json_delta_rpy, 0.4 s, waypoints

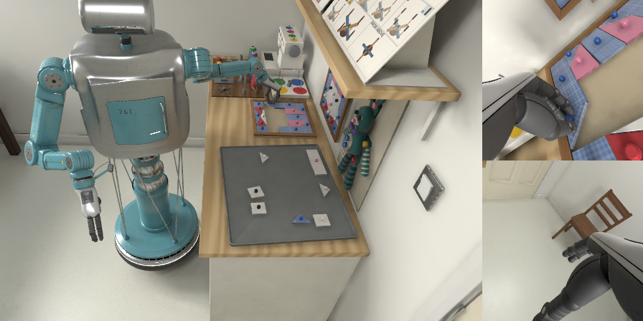R 422 -185 46, 0 0 -100, 100 0 0, 96, tips 15 -12 123, 21 106 124, 4 106 125. L -188 680 34, 0 0 -100, -13 -99 0, 6, tips 15 -35 125, 25 -56 125, 6 -56 125. Base. Camera 1211 4 986, -69 26 -67, 30 95 6

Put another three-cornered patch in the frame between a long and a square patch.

{"right": {"position": {"x": 0.2, "y": 0.1, "z": 0.1}}, "left": {"position": {"x": 0.0, "y": 0.3, "z": -0.5}, "rotation": {"roll": 0.0, "pitch": 0.1, "yaw": 0.0}, "grip": 0.10, "thumb": {"thumb_x": 0.0, "thumb_y": 0.9, "thumb_z": 0.0}, "index": {"index_x": -0.1, "index_y": -2.4, "index_z": 0.5}, "middle": {"middle_x": 0.0, "middle_y": -2.3, "middle_z": 0.4}}, "base": {"forward": -0.2, "left": 0.1, "turn_left": 0.0}}
